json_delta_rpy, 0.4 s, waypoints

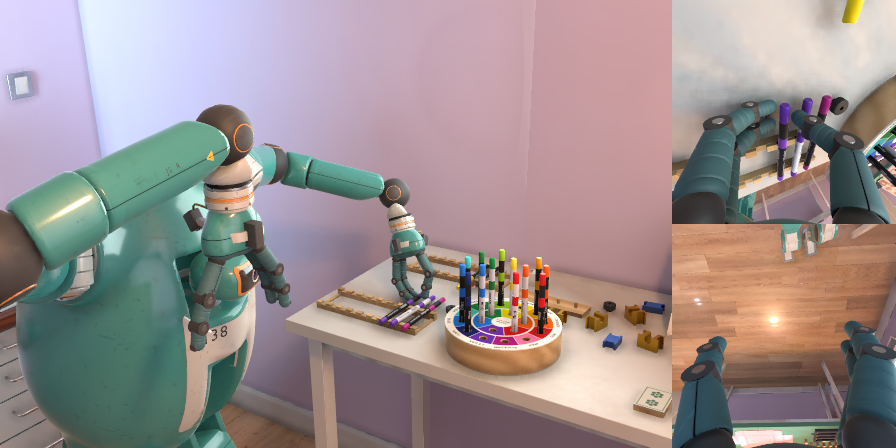R 303 -189 334, 0 0 -100, 18 98 -1, 126, tips 0 -75 146, 12 74 147, -12 74 147. L 247 584 24, 33 -25 -91, 91 -18 38, 16, tips 0 17 146, 12 -16 146, -12 -16 147. Base. Camera 829 -924 764, -44 84 -33, 89 45 -5

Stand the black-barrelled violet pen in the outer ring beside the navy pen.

{"right": {"position": {"x": -0.2, "y": -0.1, "z": 0.1}, "rotation": {"roll": -0.1, "pitch": 0.1, "yaw": 0.1}}, "left": {"position": {"x": -0.1, "y": 0.0, "z": 0.1}, "grip": 0.00, "thumb": {"thumb_x": 0.0, "thumb_y": -5.8, "thumb_z": 0.0}, "index": {"index_x": 0.0, "index_y": 6.8, "index_z": 0.1}, "middle": {"middle_x": 0.0, "middle_y": 5.9, "middle_z": 0.0}}, "base": {"forward": -0.1, "left": 0.0, "turn_left": 0.0}}
